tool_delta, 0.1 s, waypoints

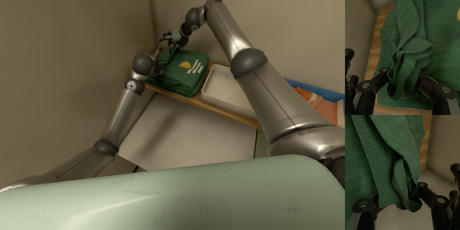R 0 411 720, -39 79 47, -74 -58 35, 1, tips 0 -9 145, 23 77 145, 0 10 146, -23 82 144. L -88 416 546, 6 63 78, 82 42 -40, 3, tips 0 14 145, 23 -78 145, 0 -8 147, -23 -78 145. Base. Head -6 59. Camera 1652, 0 86 51, 100 0 0

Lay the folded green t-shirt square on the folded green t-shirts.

R500499501500500500499t500533477i500500500m500453463r500501500 L499501500500500500497t500465478i500500500m500547461r500499500 B500500500
